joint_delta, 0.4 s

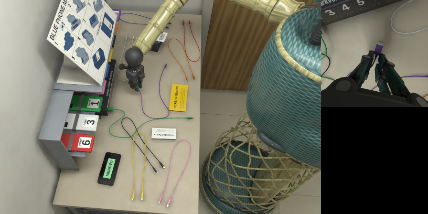R joints 91 15 66 92 88 65 -93, 726 90 67, 3 0 -100, -17 -99 -1, 15. Torso joints 808. Base. Camera 181 882 1396, 24 -47 -85, -89 -45 0

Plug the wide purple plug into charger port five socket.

R501504492499501486230493 B500500500
